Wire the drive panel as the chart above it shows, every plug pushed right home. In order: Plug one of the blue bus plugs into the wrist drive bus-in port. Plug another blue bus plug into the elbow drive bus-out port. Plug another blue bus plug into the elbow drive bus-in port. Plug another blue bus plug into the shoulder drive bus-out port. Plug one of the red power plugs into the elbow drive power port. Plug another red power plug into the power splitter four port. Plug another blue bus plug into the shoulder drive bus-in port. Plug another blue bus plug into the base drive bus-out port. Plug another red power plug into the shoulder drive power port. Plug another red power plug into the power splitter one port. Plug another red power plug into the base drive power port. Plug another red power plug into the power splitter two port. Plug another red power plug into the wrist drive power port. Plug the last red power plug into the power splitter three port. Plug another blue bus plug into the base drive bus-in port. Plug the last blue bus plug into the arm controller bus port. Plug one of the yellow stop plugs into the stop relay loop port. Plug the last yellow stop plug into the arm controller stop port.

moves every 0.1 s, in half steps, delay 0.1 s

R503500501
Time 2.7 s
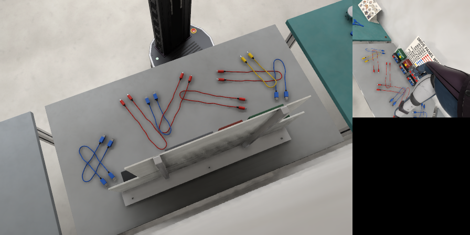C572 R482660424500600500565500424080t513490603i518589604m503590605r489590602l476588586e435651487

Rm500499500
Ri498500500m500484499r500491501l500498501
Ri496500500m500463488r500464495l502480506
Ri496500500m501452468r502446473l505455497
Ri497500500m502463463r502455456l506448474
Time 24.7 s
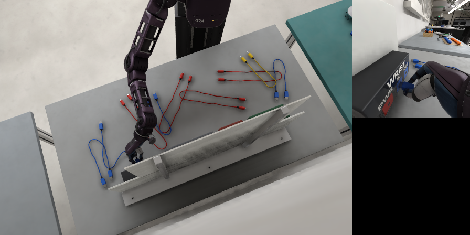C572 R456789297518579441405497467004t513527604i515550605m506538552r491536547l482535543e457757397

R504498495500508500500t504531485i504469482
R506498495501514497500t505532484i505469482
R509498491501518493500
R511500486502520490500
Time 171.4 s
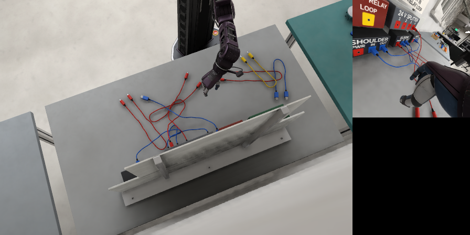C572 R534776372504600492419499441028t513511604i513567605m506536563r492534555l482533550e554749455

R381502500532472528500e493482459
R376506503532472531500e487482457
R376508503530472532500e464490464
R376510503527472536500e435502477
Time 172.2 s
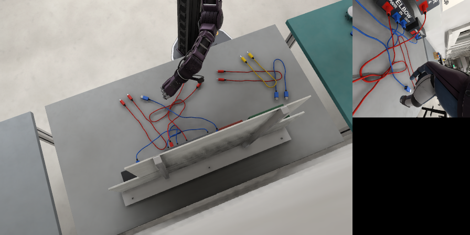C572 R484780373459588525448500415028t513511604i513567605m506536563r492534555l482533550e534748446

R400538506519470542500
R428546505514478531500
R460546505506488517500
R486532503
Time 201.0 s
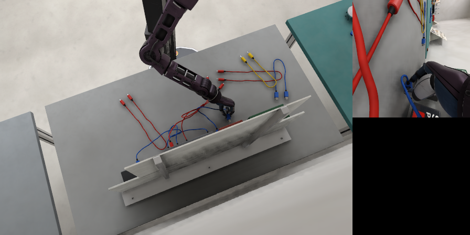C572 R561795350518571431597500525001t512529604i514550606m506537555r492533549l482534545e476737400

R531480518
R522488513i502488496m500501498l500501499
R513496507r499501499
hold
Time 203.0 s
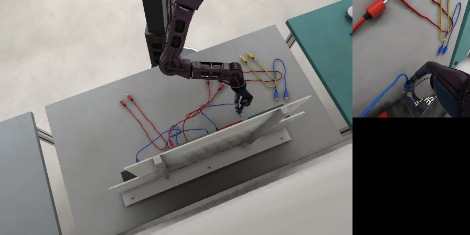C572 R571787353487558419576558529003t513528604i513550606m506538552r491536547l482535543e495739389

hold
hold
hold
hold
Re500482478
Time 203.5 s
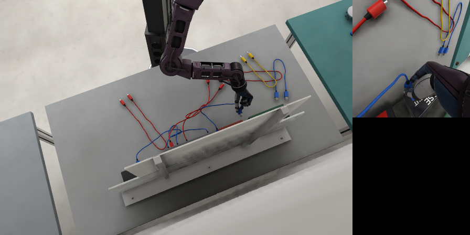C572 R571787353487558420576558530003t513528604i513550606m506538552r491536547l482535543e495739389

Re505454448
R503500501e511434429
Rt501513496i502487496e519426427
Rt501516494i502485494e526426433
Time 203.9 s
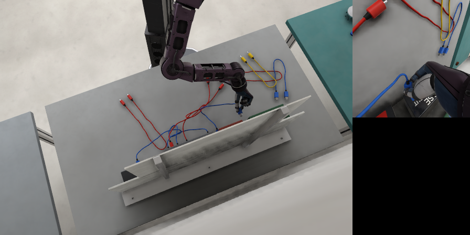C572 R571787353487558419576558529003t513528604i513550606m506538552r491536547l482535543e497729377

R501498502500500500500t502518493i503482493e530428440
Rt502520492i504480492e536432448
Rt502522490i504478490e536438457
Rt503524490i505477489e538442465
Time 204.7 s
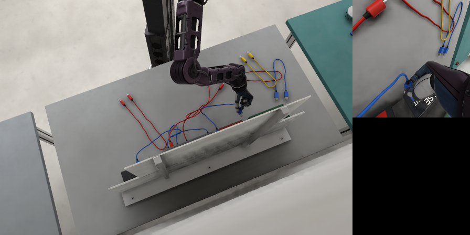C572 R571787353487558419576558529002t513529604i513550606m506538552r491536547l482535543e510707362

Re526472489
Re521478492
hold
R498498501
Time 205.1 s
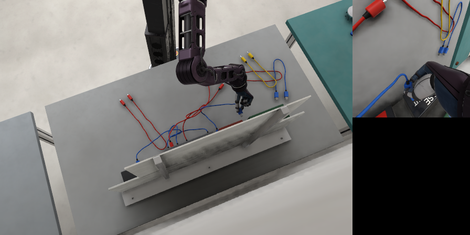C572 R571787353487558419576558529003t513528604i513550606m506538552r491536547l482535543e514703361

hold
hold
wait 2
R498500501 B500500501
R495500498500502500500 B501500502
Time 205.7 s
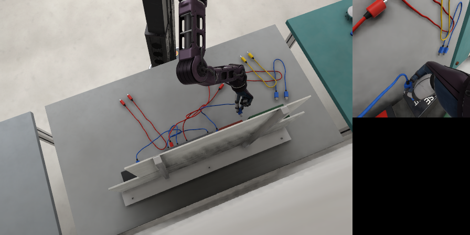C572 R571787353487558420576558530003t513528604i513550606m506538552r491536547l482535543e514703361

R489500497 B502501504
R484498495500504500500 B503502506
R481498494 B503502508
R476498492498504501500 B504502509
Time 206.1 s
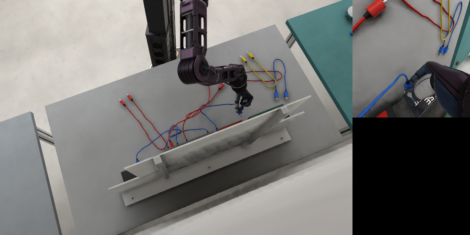C572 R571787353487558420576558529003t513528604i513550606m506538552r491536547l482535543e516701361

R470500489500504500500 B504502510
R466500486500506500500 B505502512
R462498483500506500500 B506503514
R460500482500506500500 B506504516
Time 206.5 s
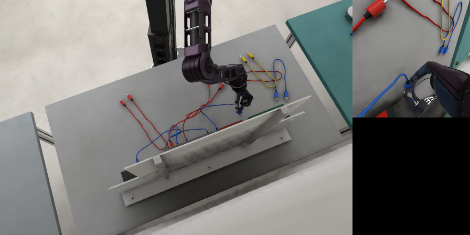C572 R571787353487558420576558529003t513528604i513550606m506538552r491536547l482535543e520697361

R456500480500508500500 B506504517
R450498481498508501500 B507504518
R446498478498508501500 B508504518
R445500476500510500500 B508504520
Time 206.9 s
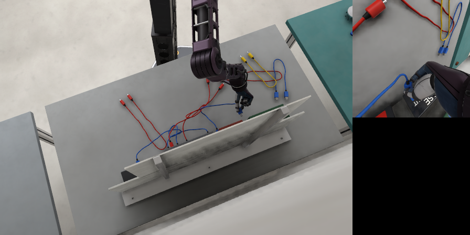C572 R571787354487558419576558529003t513528604i513550606m506538552r491536547l482535543e528692362

R443500475500510500500 B509504521
R437498474500510500500 B509505522
R437498474500510500500 B509505522
R434498473500510500500 B510505523
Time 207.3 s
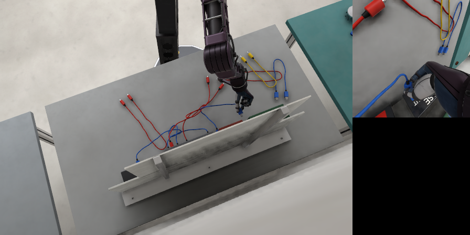C572 R571787353487558420576557529003t513528604i513550606m506538552r491536547l482535543e538686364

R434500471498510501500 B510505524
R434500471498512501500 B510506524
R432498472500512500500 B510506525
R430498473500512500500 B510505525
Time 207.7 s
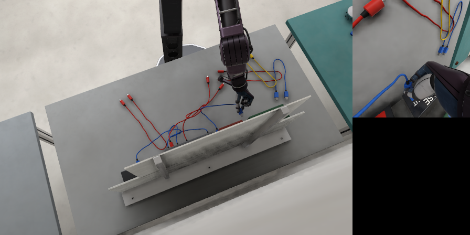C572 R572787354487558419576558529003t513528604i513550606m506538552r491536547l482535543e550682368

R432498472500510500500 B510505524
R433500469500510500500 B510505524
R434500471501510502500 B509505524
R434498473498510501500 B509505524
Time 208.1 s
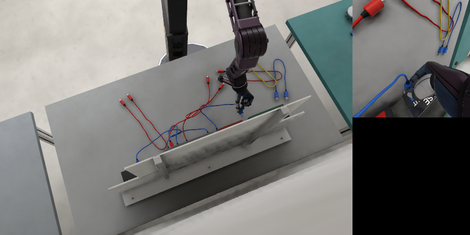C572 R572787353487558420576557530003t513528604i513550606m506538552r491536547l482535543e562680373

R434498473498510501500 B510506523
R435498475500510500500 B509505522
R440498475500510500500 B509505522
R441500476500510500500 B509505521
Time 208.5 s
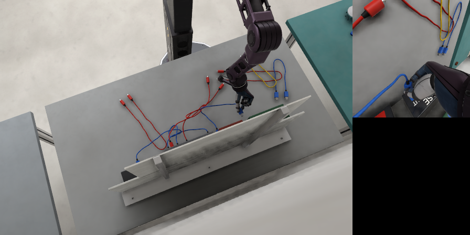C572 R572787353488558419576558530003t513528604i513550606m506538552r491536547l482535543e572681379

R443500477498510501500 B508504520
R447498480498508501500 B507504519
R451498478500508500500 B507504518
R454498481500508500500 B507504516
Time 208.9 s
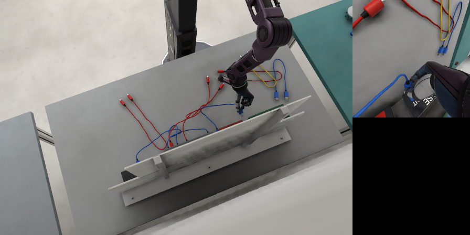C572 R572787353487558419576558529003t513528604i513550606m506538552r491536547l482535543e580683384

R458500483500508500500 B506503515
R461500486500506500500 B506503514
R466498486500504500500 B505503512
R471498488498504501500 B504502510
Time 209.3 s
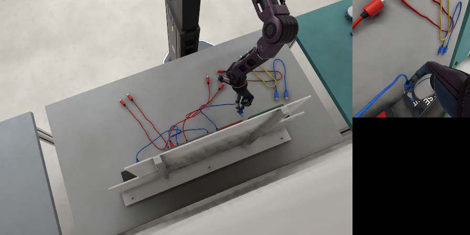C572 R572787353487558420576557529003t513528604i513550606m506538552r491536547l482535543e586685387

R475498490498504501500 B504502509
R478500493500504500500 B503501508
R485498497 B502501506
R490498498500502500500 B502501504
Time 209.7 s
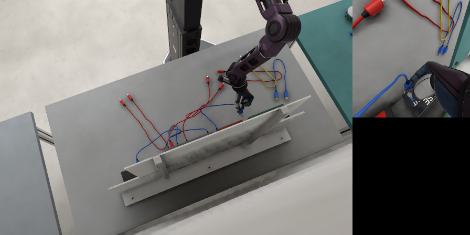C572 R572787353487558419576557529003t513528604i513550606m506538552r491536547l482535543e589687389

R493498499
hold
hold
R501500502
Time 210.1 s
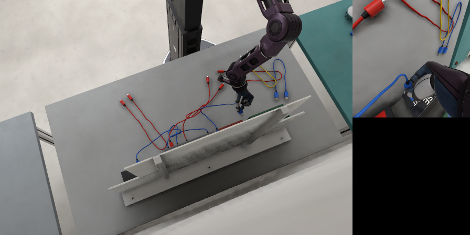C572 R571787353487558419576558529003t513528604i513550606m506538552r491536547l482535543e589687390

hold
hold
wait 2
R504500500496500513500
R511504499489500528500t502513496i502488496
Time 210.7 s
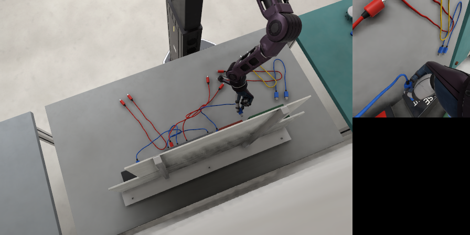C572 R571787353487558419576558529003t513528604i513550606m506538552r491536547l482535543e589687390

R515504499489500535500
R515506499490502537500t502514495i502486495
R513504500490502537500t502513496i502488496
R513506500490500537500t501514495i502486495
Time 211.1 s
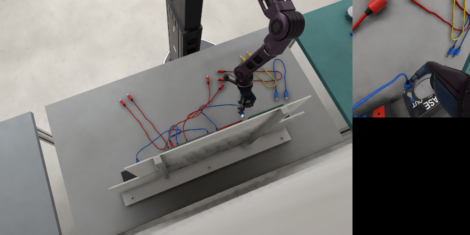C572 R573788352474547416560576524002t513529604i513550606m506538552r491536547l482535543e591684390

R513506500490500537500t501513496i502488496
R513506500490500537500
R513506498488500538500
R511506499488500538500
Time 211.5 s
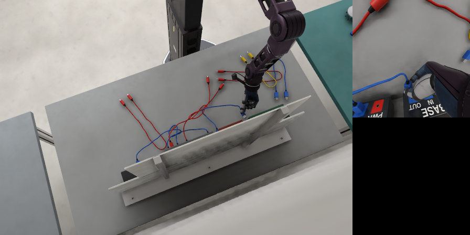C572 R576789351464533413540590518002t513529604i513550606m506538552r491536547l482535543e591687391

R511506499490502537500
R511506499489502535500
R509506495490500532500
R507506492491500531500t501514495i502486495
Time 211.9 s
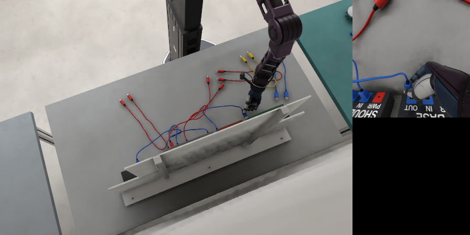C572 R577790351457517411517598511002t513529604i513550606m506538552r491536547l482535543e591693391

R506506490492500529500t501512496i502487496
R506506490491500527500
Rt501514495i502486495
Rt501512496i502487495
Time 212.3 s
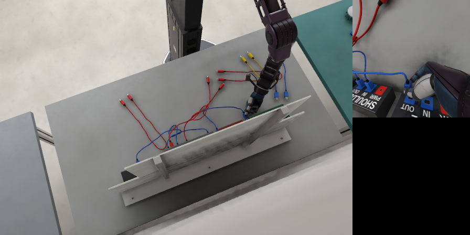C572 R578791348455504411498600506002t513529604i513550606m506538552r491536547l482535543e591701393

hold
hold
hold
hold
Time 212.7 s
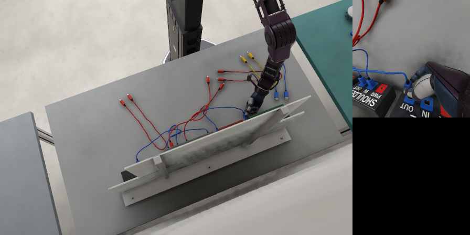C572 R579791348455504411497600505002t513529604i513550606m506538552r491536547l482535543e591701393

R498498501
R498496501
hold
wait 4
R504500500505504504500
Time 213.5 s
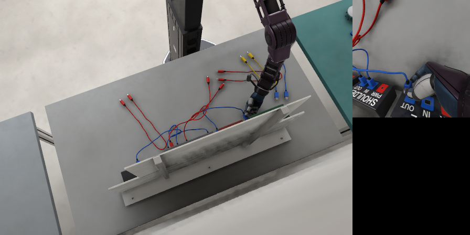C572 R578791348455504411497600505002t513529604i513550606m506538552r491536547l482535543e591700393

R507500496507508505500
R506500495509508504500
R504498495
R504498495503502501500
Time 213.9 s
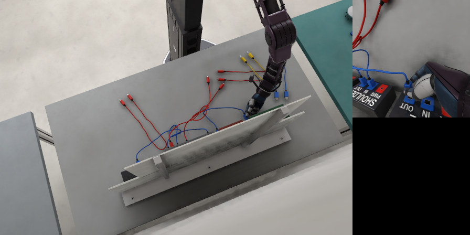C572 R579791347451506413495599510002t513529604i513550606m506538552r491536547l482535543e591701393

R504498495
R503498496
R503498496
R503498496
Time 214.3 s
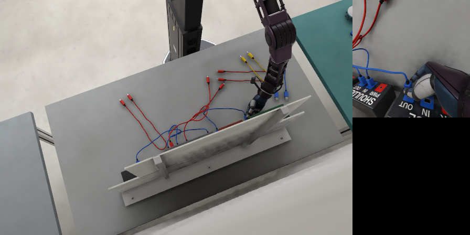C572 R580791346451507413494599511002t513529604i513550606m506538552r491536547l482535543e591701393

R502500495
R504500494
R504498494
Rt499514495i502486495
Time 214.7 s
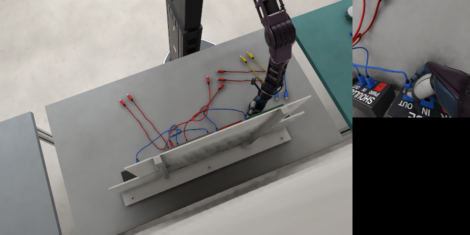C572 R580791344451507413494599511002t515529604i513550606m506538552r491536547l482535543e591702393

R503498496t499517494i503484494
Rt499519492i503481492
Rt500521491i504479491
Rt500524490i502476489
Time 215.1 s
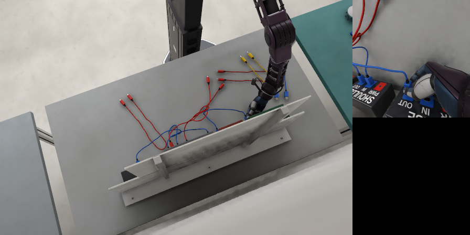C572 R580791344451507413494599511002t515529604i519550606m506538552r491536547l482535543e591702393

Rt499527487i498475487
Rt500526488
hold
hold
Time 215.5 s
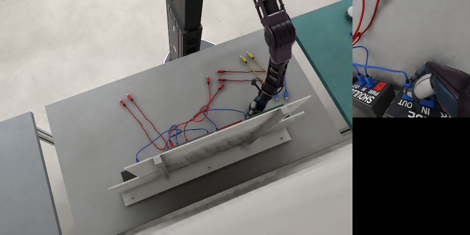C572 R580791344451507413495599511001t514530604i514550606m506538552r491536547l482535543e591702393

R502498499495500498500t501528486i505471485
R503498496492500497500t502531484i506469482
R504498491493500504500i506468482
R505496488499500512500t502531483
